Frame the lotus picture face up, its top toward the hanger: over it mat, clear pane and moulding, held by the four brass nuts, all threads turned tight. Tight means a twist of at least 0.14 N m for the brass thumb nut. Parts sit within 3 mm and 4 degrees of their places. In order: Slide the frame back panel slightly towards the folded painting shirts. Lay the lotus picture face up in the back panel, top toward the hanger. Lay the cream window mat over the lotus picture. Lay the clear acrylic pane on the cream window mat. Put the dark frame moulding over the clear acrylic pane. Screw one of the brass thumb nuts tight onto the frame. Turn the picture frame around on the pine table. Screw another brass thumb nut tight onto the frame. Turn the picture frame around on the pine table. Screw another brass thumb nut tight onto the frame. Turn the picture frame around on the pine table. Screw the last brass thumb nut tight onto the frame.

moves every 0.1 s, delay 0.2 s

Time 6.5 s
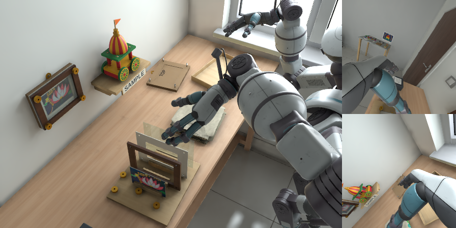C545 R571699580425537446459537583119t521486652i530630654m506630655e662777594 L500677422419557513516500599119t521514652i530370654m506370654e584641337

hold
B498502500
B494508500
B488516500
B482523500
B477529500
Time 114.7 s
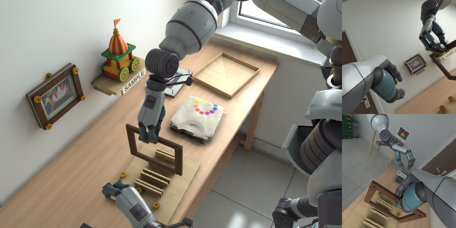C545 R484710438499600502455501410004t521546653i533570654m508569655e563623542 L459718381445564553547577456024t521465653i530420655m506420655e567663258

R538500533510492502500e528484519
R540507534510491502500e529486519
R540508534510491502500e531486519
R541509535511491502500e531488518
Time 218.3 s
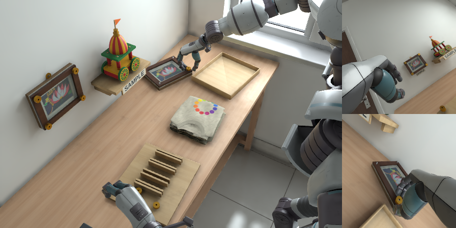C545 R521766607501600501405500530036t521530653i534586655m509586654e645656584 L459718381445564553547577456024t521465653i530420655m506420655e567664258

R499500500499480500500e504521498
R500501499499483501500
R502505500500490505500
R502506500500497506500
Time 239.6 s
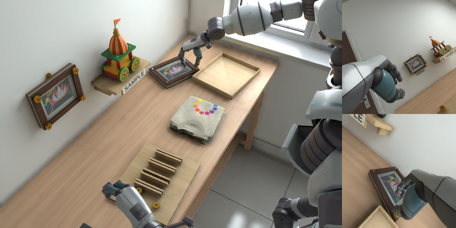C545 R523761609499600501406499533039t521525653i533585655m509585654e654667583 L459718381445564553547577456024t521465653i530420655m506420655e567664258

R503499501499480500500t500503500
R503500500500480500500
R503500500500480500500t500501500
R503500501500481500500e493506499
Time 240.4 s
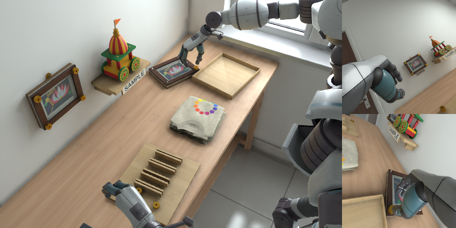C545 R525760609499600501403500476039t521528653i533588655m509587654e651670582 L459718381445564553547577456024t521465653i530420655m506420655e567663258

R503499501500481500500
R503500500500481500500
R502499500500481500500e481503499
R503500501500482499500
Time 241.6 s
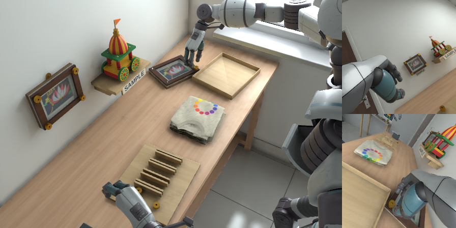C545 R528759610500600500434500425039t521528653i533588655m509587654e635676580 L459718381445564553547576456024t521465653i530420655m506420655e567663258

hold
R503503501
R505507501
R507512501
R506514501
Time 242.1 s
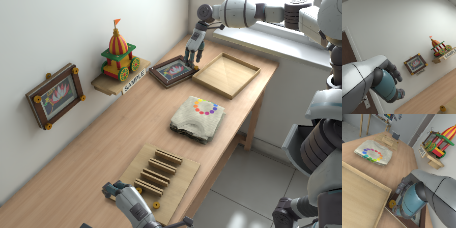C545 R529760610500600500433500425039t521528653i533588655m509587654e636676580 L459718381445564553547577456024t521465653i530420655m506420655e567663258

R504512501
R501508500
hold
hold
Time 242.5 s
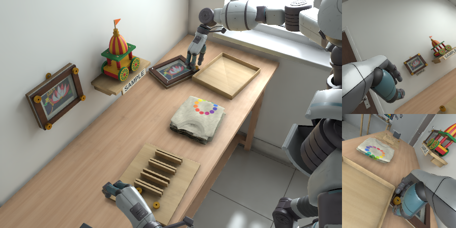C545 R531765610500600500433500425039t521528653i533588655m509587654e637679580 L459718381445564553547576456024t521465653i530420655m506420655e567663258

R500500500
hold
Rt500501500i500499500m500499500
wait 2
Rt500501500
R500500499500499500500
R500500499500498500500
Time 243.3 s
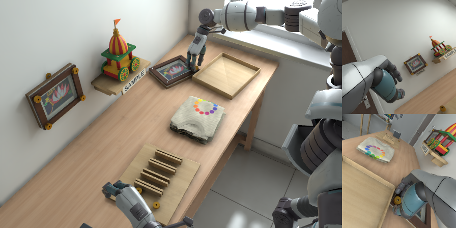C545 R531766610500600500433500425037t521529653i533587655m509586654e637679580 L459718381445564553547576456024t521465653i530420655m506420655e567663258

R500500500500495500500e494497500
R500500501500490500500
R500500500500485500500
R500500500500484500500
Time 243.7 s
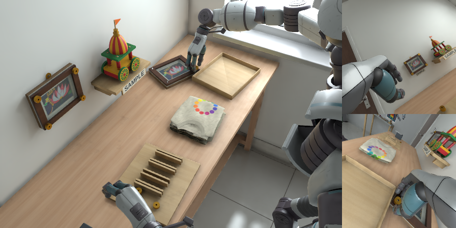C545 R531766610500600500438500422036t522530653i533587655m509586654e635679580 L459718381445564553547576456024t521465653i530420655m506420655e567663258

R500501500500487500500
R500503501497493501500
R501506501495498502500
R501506501
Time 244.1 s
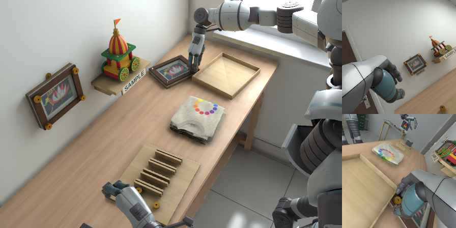C545 R531766610499600499455499411036t522530653i533587655m509586654e628680578 L459718381445564553547576456024t521465653i530420655m506420655e567664258

hold
R500502500500500500500
hold
hold
R500500501t500502500i500498500m500499501
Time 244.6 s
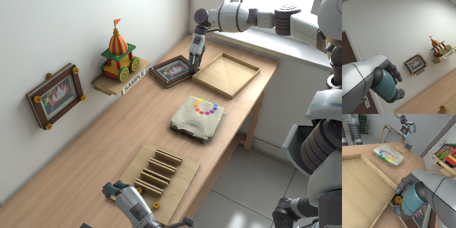C545 R531767610497600495455494411036t522530653i533587655m509586654e626682577 L459718381445564553547577456024t521465653i530420655m506420655e567664258

R500499501500501499500t500506500i500495500m500496501
R500499501t500509500i500492500m500492500
Rt500511500i500490500m500489500
R500500501500501500500t500502499i500499499m500498499
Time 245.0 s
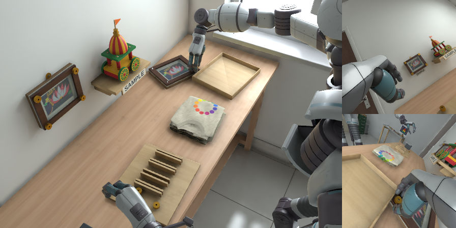C545 R531767610497600495455494411030t522533653i533583655m509584655e626682577 L459718381445564553547576456024t521465653i530420655m506420655e567664258

R500500501500502500500t501510497i500497499m500496498
R501500501500503500500t502521492i499492497m499492495
R500499500500503500500t503528490i498487496m499487494
R500499499500502500500t502525491
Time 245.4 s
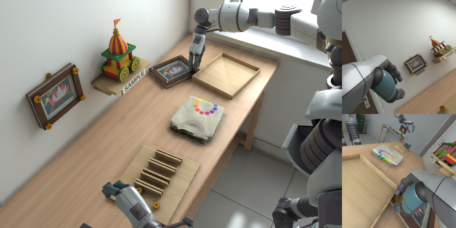C545 R531767611497600495453494412018t522540653i533578654m509578654e626682577 L459718381445564553547576456024t521465653i530420655m506420655e567664258

Rt502526491i498486496m500486495
hold
Rt502526490
Ri498486495
hold
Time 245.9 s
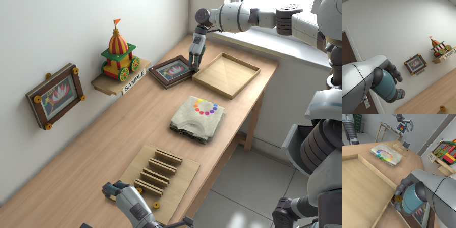C545 R531767610497600495451494413015t522541652i533577654m509577654e628682578 L459718381445564553547577456024t521465653i530420655m506420655e567664258

R501499501
hold
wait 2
R501499499500512500500e518495505
R501499499500522500500
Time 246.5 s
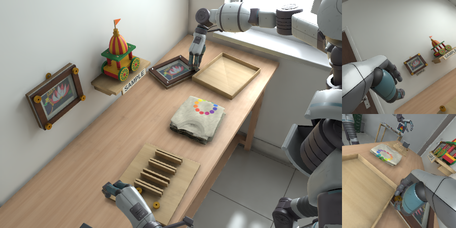C545 R532767611497600495451494413015t522541652i534576654m509577654e628682578 L459718381445564553547576456024t521465653i530420655m506420655e567664258

R502498500500518500500
R501499499500509501500
R500499499500504501500
hold
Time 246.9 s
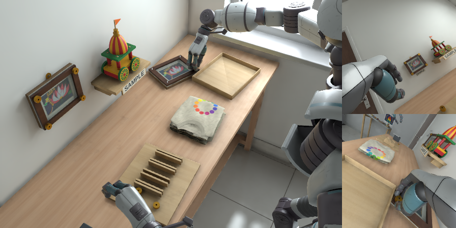C545 R532767611497600496434495425014t519542652i534575654m509577654e636680580 L459718381445564553547577456024t521465653i530420655m506420655e567664258

Rt507525491
hold
R500499501500502500500
R500499500500512500500
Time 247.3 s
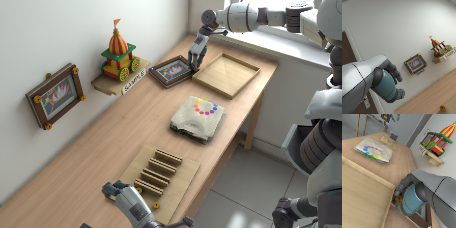C545 R532767610496600496431494428013t519542652i534575654m509577654e638680580 L459718381445564553547576456024t521465653i530420655m506420655e567664258

R500499499500521500500
R502499499500518500500t508525491
R501499500500510500500
R500499500
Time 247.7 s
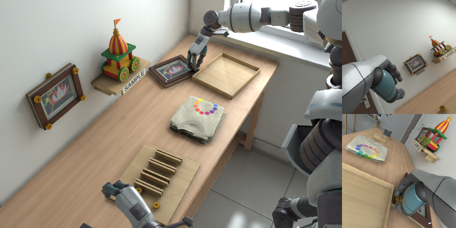C545 R532767611496600497421495439013t518542652i534575653m509577654e644680580 L459718381445564553547576456024t521465653i530420655m506420655e567664258

hold
R500499499500501501500
hold
hold
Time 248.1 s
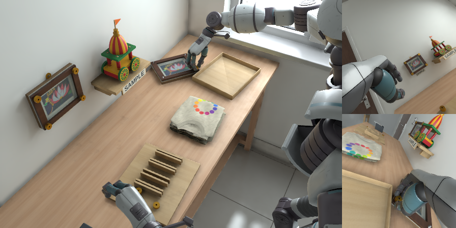C545 R532767611496600497416495446013t520542652i534575654m509576654e647679581 L459718381445564553547576456024t521465653i530420655m506420655e567664258

R500499500t507526490m499487494
hold
Rt504513496i498494498m499493497
Rt499500500i500499500m501500500
Rt500499500i500501500m501501500
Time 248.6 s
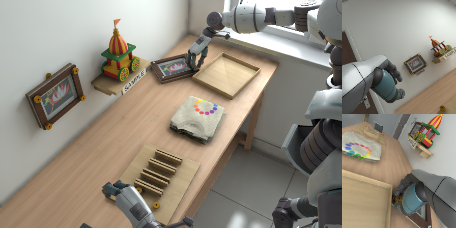C545 R532767611495600497416494447014t521542652i534575654m509576654e648679581 L459718381445564553547576456024t521465653i530420655m506420655e567664258

hold
R500499500t501500500i500501500m500501500
Rt500499500i500501500
Rt500495500i500505500m500505500
Rt501489500i500510500m500509500
Ri499510500m500510499
Rt501494500i499506500m500505500
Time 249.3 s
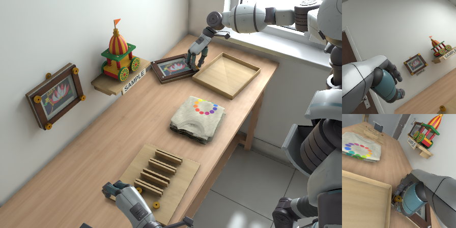C545 R532767611495600497416494447021t520538653i534579654m509580654e648679581 L459718381445564553547576456024t521465653i530420655m506420655e567664258

Ri500501500
Rt500500501
hold
hold
hold
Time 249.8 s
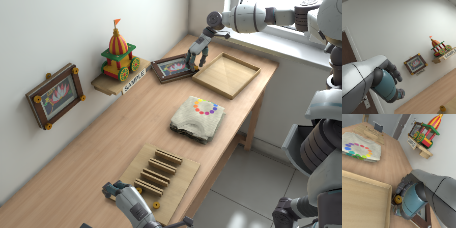C545 R532767611495600497416494447038t521529653i534587654m509588654e648679581 L459718381445564553547576456024t521465653i530420655m506420655e567664258

R500499500
hold
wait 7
R499493499500502499500t500496499i500504500m500503500e501492502
R498486499501505498500t500493499i500507500m500506500
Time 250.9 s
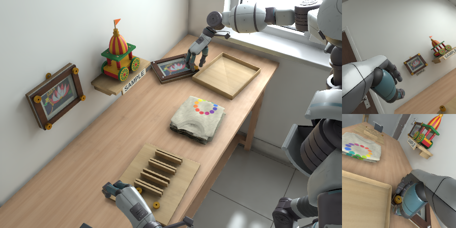C545 R532766611495600497416494447038t521529654i534587654m509588654e648679581 L459718381445564553547576456024t521465653i530420655m506420655e567664258

R497478500502510497500t500490500i499510501m500509500
R496477501502515496500t500489500i499511500m500511500
R493480502501519497500t500488500i500511500m500511500
R491489501500520499500t500488500i500511500m500511500
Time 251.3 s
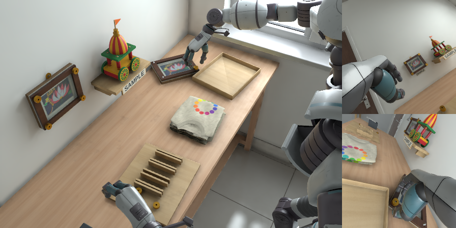C545 R531760611498600499410498456054t521521653i534595655m509595654e650674582 L459718381445564553547577456024t521465653i530420655m506420655e567664258

R492496501500520500500t500488500i500511500m500511500e507489502
R492498502501519500500t500488500i500511500m500511500e504488502
R492499502501519500500t501489500i500511500m500511500
R492499501500519500500t501489500i500511500m500511500
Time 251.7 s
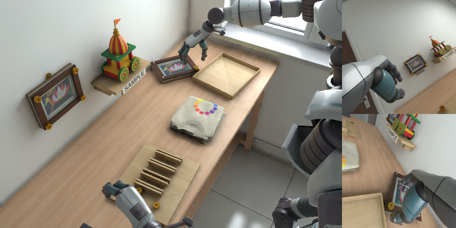C545 R528756611500600500401500483082t521507653i534609655m509609654e653669583 L459718381445564553547576456024t521465653i530420655m506420655e567664258

R492500501500519500500t500489500i500511500m500512500
R491500502500519501500t500489499m500512500
R491500502500520501500t500492499i500504500m500509500
R491499501500521500500i500505499
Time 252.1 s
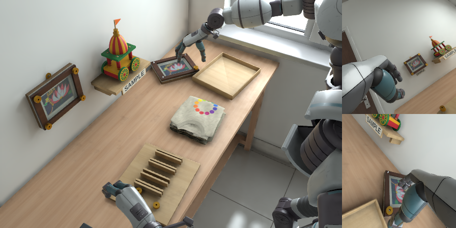C545 R524756612500600500401500511111t521492653i534624655m510623655e653665583 L459718381445564553547577456024t521465653i530420655m506420655e567664258

R489499501501524500500i500504499e490494501
R488500501501526500500
R487500502501528500500
R487501503501529500500
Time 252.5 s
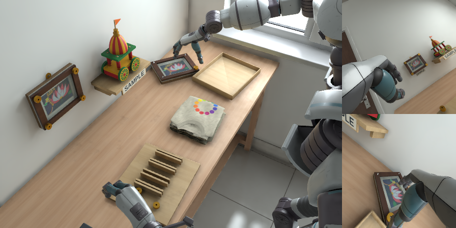C545 R520756612500600500410500543119t522487652i534630654m510630655e651663583 L459718381445564553547576456024t521465653i530420655m506420655e567664258

R487502503501529500500
R487503503501529500500e472506498
R487504502501529499500e468505497
R487503502501529499500e465507495
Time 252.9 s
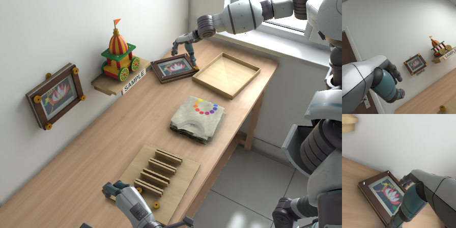C545 R515756614499600500435500576119t522486652i534630654m510630655e643666583 L459718381445564553547576456024t521465653i530420655m506420655e567664258

R488504501501530499500e463509493
R488505502501530499500e461508492
R488507501501529499500e459509491
R488506502501529499500e458510488
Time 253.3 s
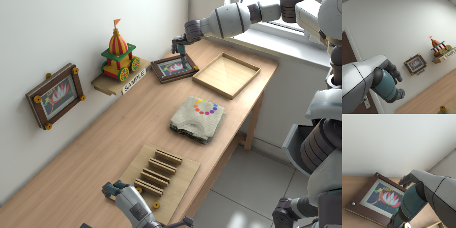C545 R509757615499600501472499596119t522486652i534630654m510630655e630668581 L459718381444564553547577456024t521465653i530420655m506420655e567663258

R487504502501529499500e456509486
R488504501500529499500e455509484
R489506500500528499500
R489504501501525499500
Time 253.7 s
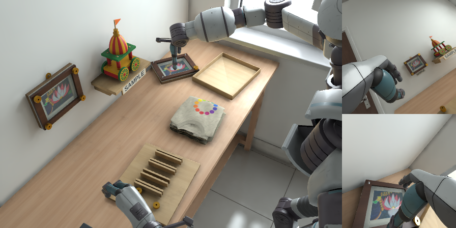C545 R504759616499600502514499599119t522486652i534630654m510630655e613672576 L459718381445564553547576456024t521465653i530420655m506420655e567663258

R492504500500519498500
R496503500500513499500
R498501500
R500501500500502499500
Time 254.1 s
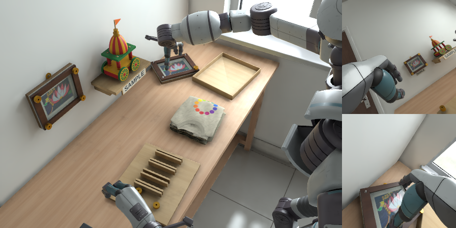C545 R500760616501600502545498589119t522486652i534630654m510630655e598676569 L459718381445565553547576456024t521465653i530420655m506420655e567664258

hold
R500501499
hold
hold
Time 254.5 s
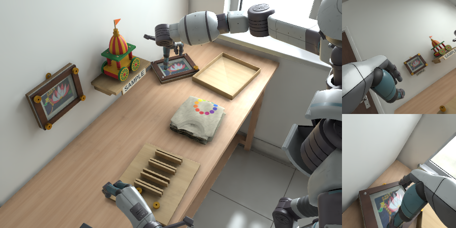C545 R500761616501600502548498588119t522486652i534630654m510630655e595677567 L459718381445564553547577456024t521465653i530420655m506420655e567664258

hold
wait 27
R501504499
R502509499
R503515499
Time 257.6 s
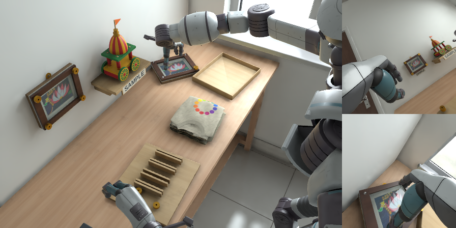C545 R500761616501600502548498588119t522486652i534630654m510630655e595677567 L459718381445564553547577456024t521465653i530420655m506420655e567664258

R502517498
R499516498500497500500e499504498
R495511497500493500500
R494505496500488501500
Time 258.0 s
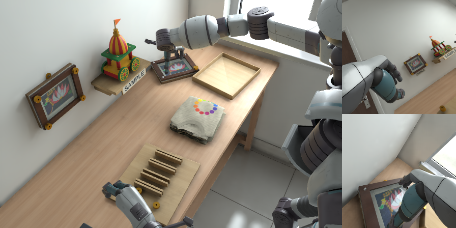C545 R501767615501600502547498588119t522486652i534630654m510630655e595680567 L459718381445564553547576456024t521465653i530420655m506420655e567664258

R495503494500485501500
R499501493500483500500
R502500491500482500500t499499500
R504500491500483500500
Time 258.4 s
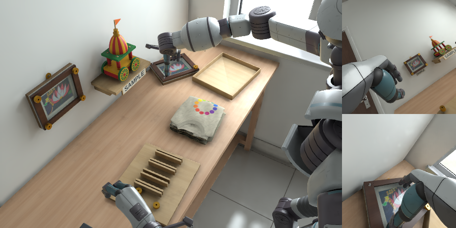C545 R498769613501600502531498595119t522487652i533630654m510630655e597680568 L459718381445564553547577456024t521465653i530420655m506420655e567664258

R504500490500483501500e522493511
R503500489499482501500e521492511
R502500489499482500500t498498499
R501500489500483500500
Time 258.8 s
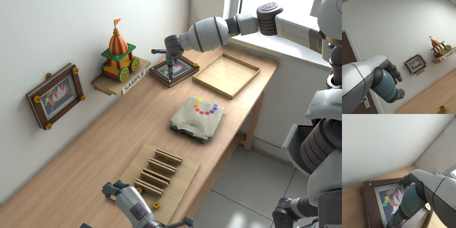C545 R500770609500600503506497600119t522487652i533629654m510630655e606678572 L459718381445564553547577456024t521465653i530420655m506420655e567664258

R500500488500483500500
R500500488499483500500i501502499
R498500486499483501500
R497500486499483501500e513494505
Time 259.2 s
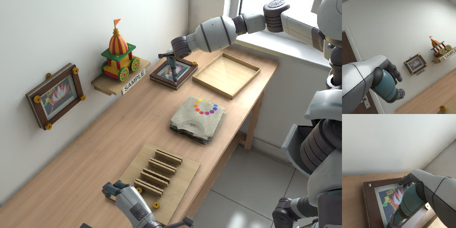C545 R500770604500600503480497598119t521487652i533629654m510630655e613676576 L459718381445564553547577456024t521465653i530420655m506420655e567664258

R496500485499482500500
R496500485500482500500i501500500
R496500485500483500500i501498501
R496500485499483500500i500496501
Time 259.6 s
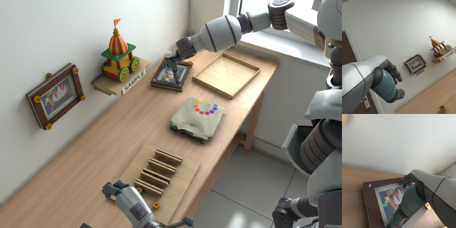C545 R499769598500600502456498590119t521486652i534630653m510630655e618674578 L459718381445564553547577456024t521465653i530420655m506420655e567664258

R496500486499483501500t500498500i500496501
R497500487499483501500i500497501e508493503
R498500487500483500500i500498501
R498500487500482500500i500498501
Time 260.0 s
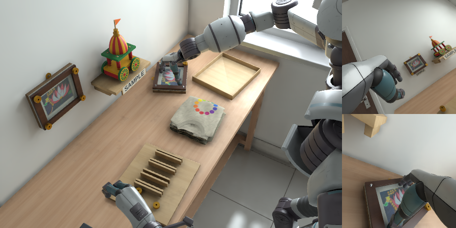C545 R497770592499600502435498576119t521486652i534625655m510630655e622673579 L459718381445564553547577456024t521465653i530420655m506420655e567664258

R499501487499482500500i500497500
R501500489499483500500
R502500490499483500500
R502500491499483500500t499500500
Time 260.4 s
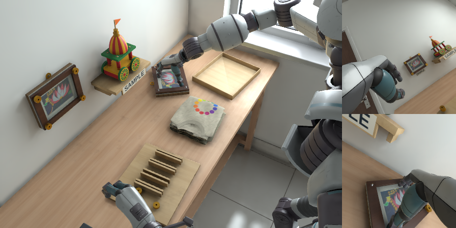C545 R496769587499600502418498557119t522485652i533621656m510630655e625671580 L459718381445564553547577456024t521465653i530420655m506420655e567664258

R502500492499483500500i501501500e504490502
R504500494499483500500i501500501e503488502
R505500496499482500500i500499501
R505501497500482500500i500498501
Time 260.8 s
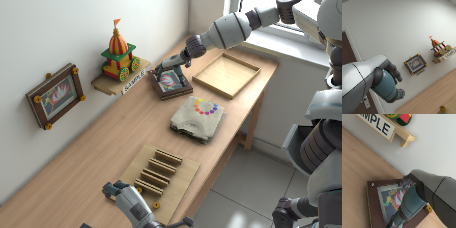C545 R497769583498600501406498535119t522486652i533621655m510630655e627669581 L459718381445564553547577456024t521465653i530420655m506420655e567664258

R506501498500483500500i500498501
R506500498499483500500i500499500
R506500498499483500500i501501500
R506500499499483500500i501502499
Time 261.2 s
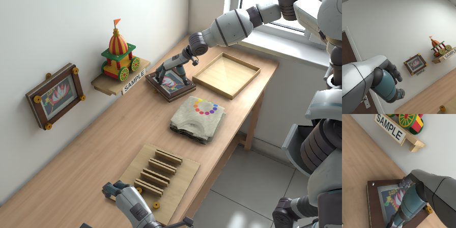C545 R500769581498600501401498510118t522486652i533619657m510630655e628665581 L459718381445564553547577456024t521465653i530420655m506420655e567664258

R506501499500484499500i501508498e503506500
R504501499500487500500i501510497e502507499
R502500498500490500500i501512496e502507499
R501500499i502513495
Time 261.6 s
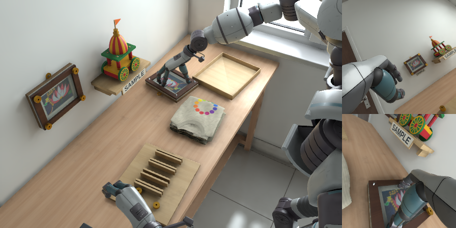C545 R502769581498600500401498487116t522487652i533617657m510630655e630665581 L459718381445564553547576456024t521465653i530420655m506420655e567664258

R500501500499499500500i502514495
R496500504500506500500i502515495
R493500506500512500500t498496499i502515494
R494500504500509500500i501513495m499500500
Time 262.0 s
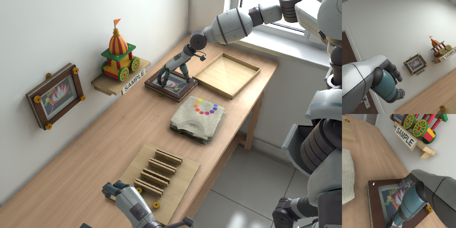C545 R502769581498600499402498482118t522488652i533623656m510630655e630667581 L459718381445564553547576456024t521465653i530420655m506420655e567663258

Ri501509496
R499500500500501500500t500501500
Ri501506497
R500500500i501505498
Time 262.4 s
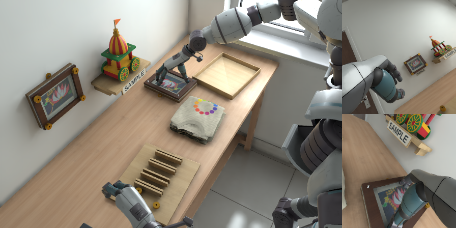C545 R500770582498600500400498493119t520485651i534632653m509631654e628665581 L459718381445564553547576456024t521465653i530420655m506420655e567663258

R500499500t501505502i500499500m500498500
R500493500t501508502i500493502m500494500
R501485497500499500500t501511502i499489502m500491500e503489502
R505477489500498500500t500511500i500490500m500490500
R509473478500496499500t500510500i500492499m500489500
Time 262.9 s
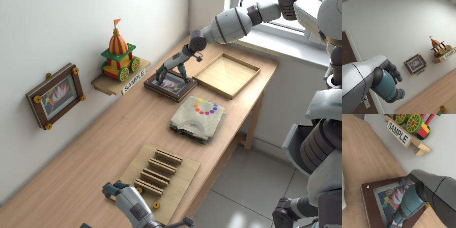C545 R500769582498600500400498493118t521490653i534628654m509628654e628664581 L459718381445564553547576456024t521465653i530420655m506420655e567663258

R514478466500493499500t500510499i500492499m500489500
R517486456500491499500t500510500i500492500m500489500
R516493450500491499500t500511500i500490500m500489500e508491501
R513494448500491499500t500511500i500489500m500489500e504491501
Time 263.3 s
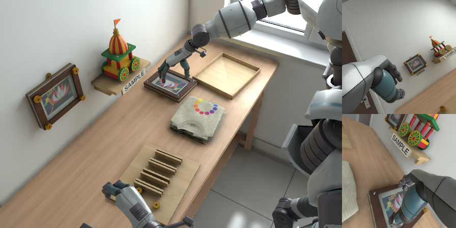C545 R504759574498600500401498487091t522504653i534616655m509615654e633658583 L459718381445564553547577456024t521465653i530420655m506420655e567664258

R506495446500490499500t500510500i500489500m500489500e495495500
R501498445499490498500t500509500i500489500m500489500e487499499
R492495446499490499500t500509500i500489500m500489500e478498497
R487499447499491499500t500508500i500489500m500489500e471500495
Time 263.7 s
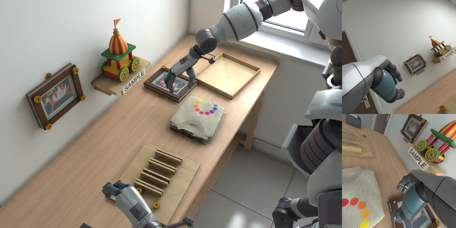C545 R509756549499600501404499472062t522518653i533601655m509600654e634655583 L459718381445564553547576456024t521465653i530420655m506420655e567664258

R481500448500491500500t500507500i500495500m500495500e465502493
R478500450500491500500t500502500i500495500m500496500e462502492
R476500451499491500500t500503500e459503490
R474499452499492500500t500509498i500494499m500494498e457503487
